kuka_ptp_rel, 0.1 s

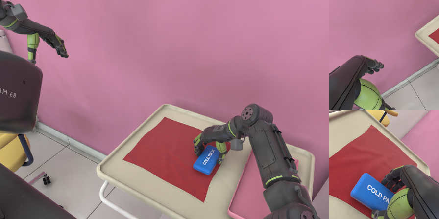R joints 73 27 -63 64 99 -79 -59, 563 -103 802, 0 0 -100, -1 100 0, 55, tips 15 12 125, 21 83 125, 4 83 125, -13 82 122, -28 79 109. L joints 115 77 -70 103 89 -98 25, 414 405 1079, 0 0 -100, -100 0 0, 96, tips 15 12 123, 21 -106 124, 4 -106 125, -13 -107 122, -28 -104 102. Torso joints 278. Base. Camera 23 -250 1381, 70 42 -58, 52 -85 1

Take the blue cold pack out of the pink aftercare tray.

R: PTP_REL {A1 -0.25, A2 -0.16, A3 -0.02, A4 -0.27, A5 -0.13, A6 0.21, A7 -0.26}
R: GRIP(40.6)
